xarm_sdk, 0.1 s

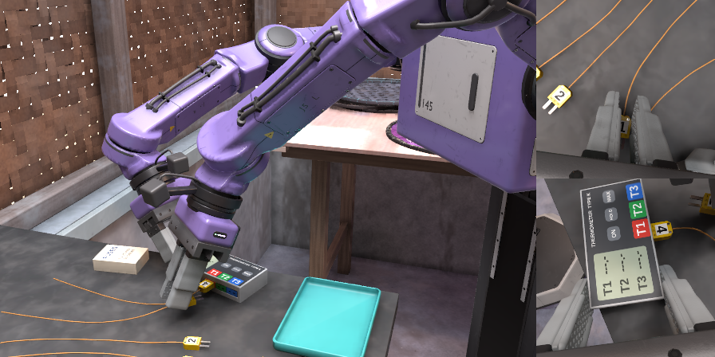R 568 35 21, -36 49 -79, 80 59 0, 64. L 617 147 35, 42 8 -90, 19 -98 0, 15. Camera 684 780 437, -27 -89 -36, -96 30 0
right.set_servo_cartesian([567.8, 35.2, 20.9, 179.9, -37.9, 126.6])
right.set_gripper_position(574)
left.set_servo_cartesian([616.8, 147.1, 34.9, -179.9, -25.2, 10.7])
left.set_gripper_position(135)

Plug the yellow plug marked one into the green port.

right.set_servo_cartesian([567.9, 35.4, 20.9, 179.9, -38.0, 126.6])
right.set_gripper_position(470)
left.set_servo_cartesian([604.3, 144.9, 34.7, -179.9, -25.2, 22.7])
left.set_gripper_position(0)
